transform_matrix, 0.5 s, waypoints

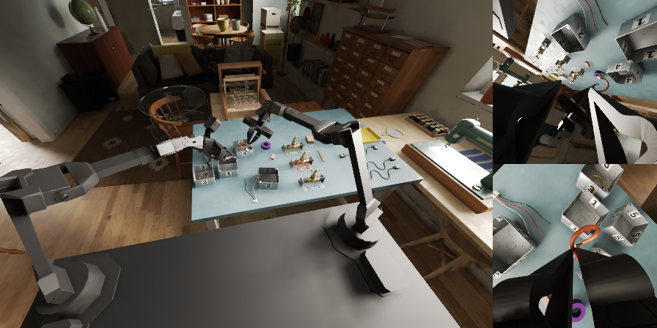R 525 -162 173, -4 42 -90, 62 72 31, 4. L 401 -52 236, 26 -76 -60, 86 47 -23, 36. Camera -128 -16 727, 67 -13 -73, -19 -98 0
right matrix: -0.786 0.617 -0.042 0.525 0.545 0.723 0.424 -0.162 0.292 0.311 -0.905 0.173; gripper: 0.004
left matrix: -0.450 0.855 0.256 0.401 0.452 0.466 -0.760 -0.052 -0.770 -0.226 -0.597 0.236; gripper: 0.036

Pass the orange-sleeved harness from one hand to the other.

right matrix: -0.317 0.928 -0.195 0.463 0.648 0.362 0.670 -0.166 0.692 0.086 -0.717 0.194; gripper: 0.000
left matrix: -0.206 0.938 0.279 0.415 0.554 0.347 -0.757 -0.086 -0.807 -0.001 -0.591 0.224
